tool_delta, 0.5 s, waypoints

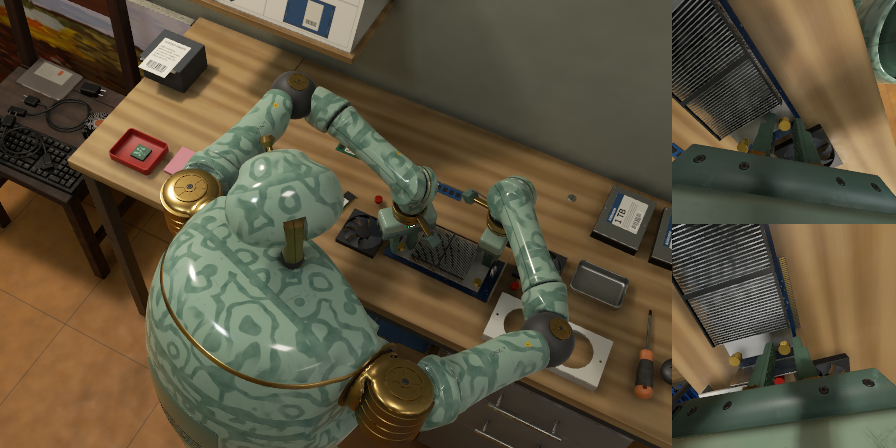R 359 1381 848, 0 100 0, 52 0 86, 25. L 173 1381 871, -1 100 0, -96 -1 -28, 25. Base. Camera 1419, 2 83 56, 100 -2 0

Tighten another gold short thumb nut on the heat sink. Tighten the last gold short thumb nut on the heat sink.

R500500500500500364500 L500500500500500363500 B500500500
